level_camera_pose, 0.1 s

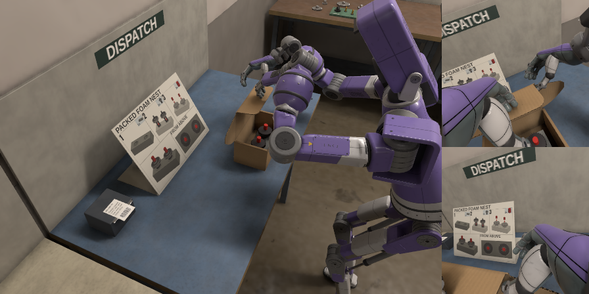R 129 748 1214, -29 71 -64, -91 0 41, 53, tips 16 16 124, 21 84 125, 4 84 125, -12 84 121. L 197 714 1095, 10 97 24, 91 0 -41, 60, tips 15 -9 125, 21 -85 125, 4 -84 126, -13 -85 122. Base. Camera 1840, 0 67 74, 100 0 0
R532687554471571436409500541053t500500500i500500500m500500500r500500500 L549678524510597524591500459060t500500500i500500500m500500500r500500500 B500500500

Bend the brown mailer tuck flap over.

R534682561472572437409501542055t499497500i500498500m500498500r500498500 L544672525512596525591499459056t500496500i500502500m500502500r500501500
